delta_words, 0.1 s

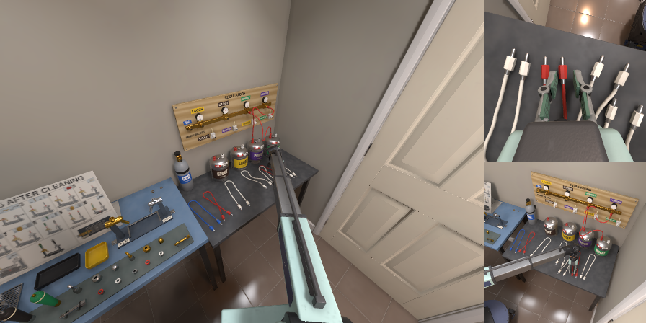R 312 834 862, 41 86 -30, -59 0 -80, 28. Head -4 38. Camera 865, 0 62 79, 100 0 0

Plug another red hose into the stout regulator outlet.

R right 1 down 3 E499500
